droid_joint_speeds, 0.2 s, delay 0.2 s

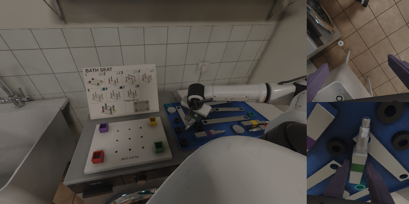R joints 101 102 -119 122 -128 84 -66, 303 -576 40, 7 -46 -89, 100 6 5, 36. L joints 117 52 -90 107 -67 105 -93, 400 240 286, 0 0 -100, -48 88 0, 128. Torso joints 388. Base. Head -46 37. Camera 131 -62 521, 56 -57 -60, -72 -70 0

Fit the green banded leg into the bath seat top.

[-0.02, -0.01, -0.03, -0.02, -0.02, -0.04, 0.03, 0.72, 0.00, 0.00, 0.00, 0.00, 0.00, 0.00, 0.00, 0.00, 0.000, 0.000, 0.000, 0.00, 0.00, 0.00]
